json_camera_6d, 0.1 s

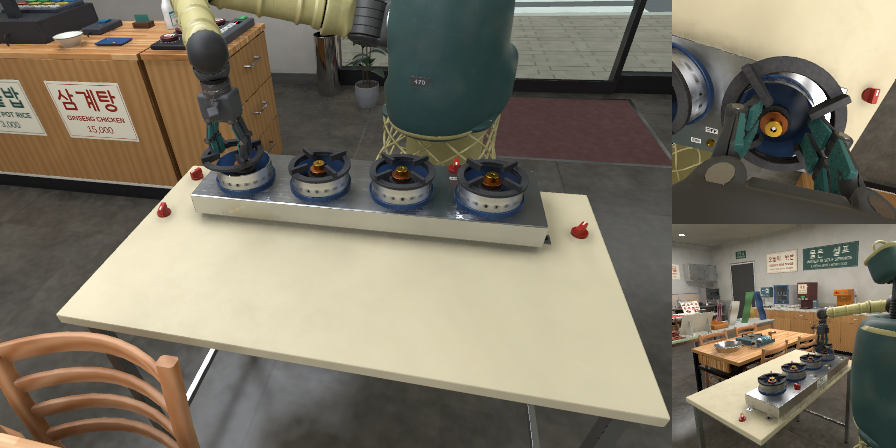R -253 -180 1040, 6 77 63, -97 -10 22, 61. Base. Camera 665, -6 -78 -62
{"arm": {"position": [-0.253, -0.180, 1.040], "rotation": [-0.234, 0.625, -0.745, -0.970, -0.101, 0.219], "gripper": 0.061}, "base": [0.000, 0.000, 0.000]}

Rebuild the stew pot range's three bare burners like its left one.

{"arm": {"position": [-0.249, -0.183, 1.044], "rotation": [-0.234, 0.625, -0.745, -0.970, -0.101, 0.219], "gripper": 0.051}, "base": [0.000, 0.000, 0.000]}
